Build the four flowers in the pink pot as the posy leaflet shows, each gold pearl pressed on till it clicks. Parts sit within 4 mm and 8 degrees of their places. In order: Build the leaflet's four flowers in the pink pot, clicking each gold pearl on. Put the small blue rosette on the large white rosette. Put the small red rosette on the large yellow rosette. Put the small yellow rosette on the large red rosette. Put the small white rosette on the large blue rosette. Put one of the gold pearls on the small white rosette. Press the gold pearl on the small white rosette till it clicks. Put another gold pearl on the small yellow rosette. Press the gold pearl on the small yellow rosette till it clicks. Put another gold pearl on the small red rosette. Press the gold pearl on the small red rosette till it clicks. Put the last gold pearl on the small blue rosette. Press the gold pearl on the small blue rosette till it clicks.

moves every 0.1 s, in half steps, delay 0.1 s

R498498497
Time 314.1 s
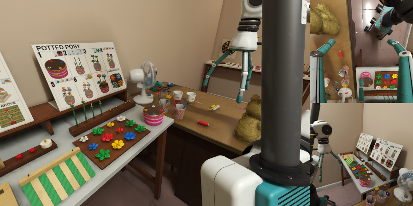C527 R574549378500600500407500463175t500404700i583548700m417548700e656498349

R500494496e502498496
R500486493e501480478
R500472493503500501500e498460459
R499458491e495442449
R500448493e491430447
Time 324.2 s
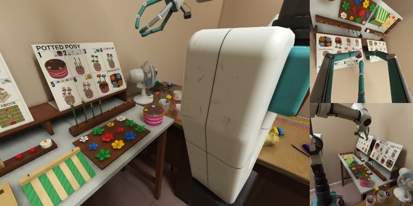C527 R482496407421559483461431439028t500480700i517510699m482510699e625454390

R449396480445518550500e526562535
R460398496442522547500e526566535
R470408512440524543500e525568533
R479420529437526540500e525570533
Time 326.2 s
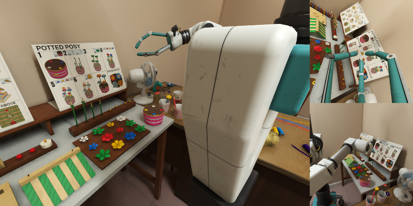C527 R482526419407533484472467590028t500480700i517510699m483510699e634525408

R486528442518466490500e464534524
R485518456523468493500e461516527
R484516463527470492500e465510526
R482514465527470494500e463502526
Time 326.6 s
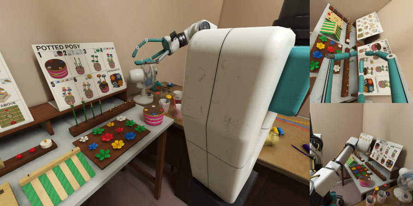C527 R480532409414541470453458578028t500480700i517510699m483510699e627530413

R484512464529470494500e465494526
R486512464529468494500e465490526
R489512466531468493500e465482526
R489512466531466493500e465478526
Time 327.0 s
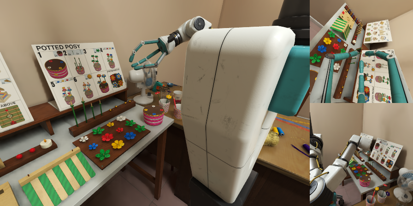C527 R478535403422549463439448560028t500480700i517510699m483510699e620529418

R491512467531466493500e467474525
R493512469531466493500e466470523
R496512472531466491500e464466522
R501510473533468491500e467462519
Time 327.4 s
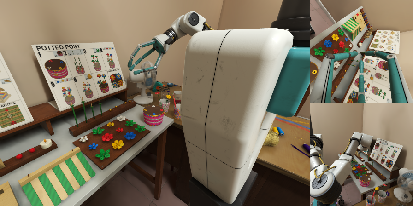C527 R477538398432560458427442535028t500480700i517510699m483510699e613524423

R503510477533468491500e467458517
R506510482533468491500e475460516
R507508486530468489500e472454514
R510508490530468488500e476452513
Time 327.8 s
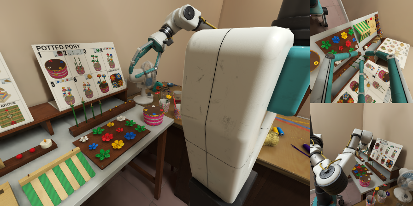C527 R479541395444571458419441509028t500480700i517510699m483510699e607517426

R513506493530470488500e477446509
R516506499530472488500e481450506
R519502502528472488500e484448503
R522502506528474486500e484450503
